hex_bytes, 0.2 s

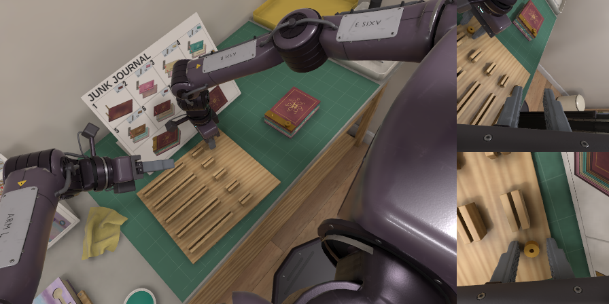R -169 810 536, 0 100 0, -53 0 85, 34. L -218 582 329, 73 57 39, 68 -67 -29, 26. Base. Camera 831, -11 85 51, 99 13 0

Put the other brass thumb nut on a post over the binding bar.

800800800800800800FFB800800800800800800C29800800800
